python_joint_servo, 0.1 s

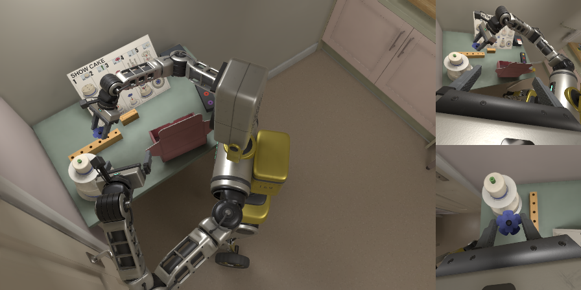R joints 83 31 -68 84 -95 73 -5, 569 -57 256, 31 48 -82, 83 -55 -1, 50. L joints 93 56 -38 109 -53 85 6, 347 139 496, 17 -80 -57, -92 -33 19, 110. Torso joints 472. Base. Camera 51 487 1360, 6 -45 -89, -99 -15 2
right.servo_j([1.453, 0.533, -1.183, 1.463, -1.652, 1.277, -0.093])
right.gripper.move(0.050)
left.servo_j([1.623, 0.986, -0.655, 1.910, -0.930, 1.486, 0.107])
left.gripper.move(0.110)
torso.move(0.472)
base.move(0.000, 0.000, 0.000)

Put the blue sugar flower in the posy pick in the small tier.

right.servo_j([1.525, 0.392, -1.189, 1.359, -1.654, 1.309, -0.065])
right.gripper.move(0.049)
left.servo_j([1.623, 0.986, -0.655, 1.910, -0.929, 1.486, 0.106])
